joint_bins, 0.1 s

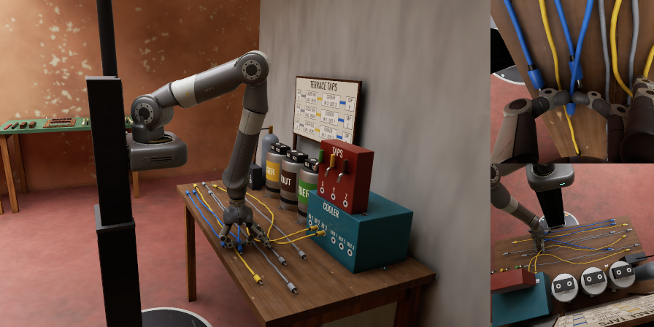R joints 37 61 6 134 18 -22 -24, 336 -149 13, 6 -2 -100, 96 -27 7, 0, tips 0 -14 157, 30 111 168, 0 9 159, -30 110 169. Torso joints 898. Base. Camera -150 -1258 696, 40 87 -28, 91 -41 2

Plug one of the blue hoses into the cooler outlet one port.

128 127 128 129 128 128 128 0 128 128 128 128 126 129 128 128 128 128 128 128 128 128 128 128
